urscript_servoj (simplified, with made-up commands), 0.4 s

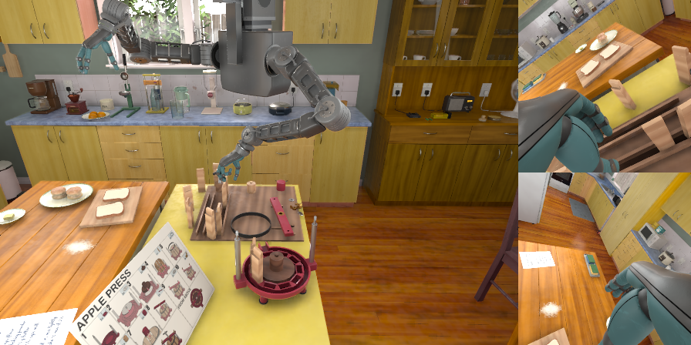R joints 92 43 -63 97 -115 94 -133, 602 -198 1525, 0 0 -100, 100 0 0, 96, tips 15 -12 123, 21 106 124, 4 106 125, -13 107 122. L joints 40 62 -98 132 4 -45 55, 280 121 1060, -1 0 -100, -73 69 1, 31, tips 15 -24 124, 24 -70 125, 7 -70 125, -10 -41 66. Torso joints 739. Base. Camera 1124 1054 1692, -67 -60 -44, -67 74 0
right: servoj([1.6006, 0.7509, -1.0984, 1.6865, -2.0019, 1.6402, -2.3279])
right: rq_move(0)
right: set_thumb([0.015, -0.012, 0.123])
right: set_index([0.021, 0.106, 0.124])
right: set_middle([0.004, 0.106, 0.125])
right: set_ring([-0.013, 0.107, 0.122])
left: servoj([0.6974, 1.0906, -1.7089, 2.3094, 0.0684, -0.7859, 0.9645])
left: rq_move(172)
left: set_thumb([0.015, -0.024, 0.124])
left: set_index([0.024, -0.070, 0.125])
left: set_middle([0.007, -0.070, 0.125])
left: set_ring([-0.010, -0.041, 0.066])
set_torso([0.739])
set_base([0.000, 0.000, 0.0000])

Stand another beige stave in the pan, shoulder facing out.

right: servoj([1.5993, 0.7516, -1.0983, 1.6878, -2.0022, 1.6389, -2.3270])
left: servoj([0.6467, 0.8605, -1.7516, 2.2170, -0.0078, -0.8817, 0.9668])
left: set_thumb([0.015, -0.023, 0.124])
set_base([0.000, 0.000, 0.0003])
